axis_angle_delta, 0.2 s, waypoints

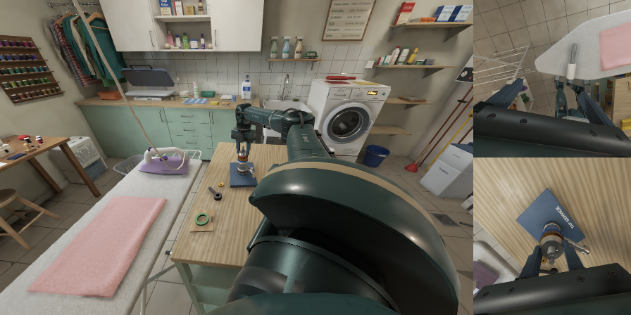R 409 -675 155, 0 0 -100, -99 -11 0, 40. L 436 322 427, 0 0 -100, 0 -100 0, 110. Base. Head -58 33. Camera 76 -76 570, 44 -71 -55, -85 -53 0

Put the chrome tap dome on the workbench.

right position: 0.0 0.0 0.5; gripper: 3.5
base: 0.0 0.0 0.0
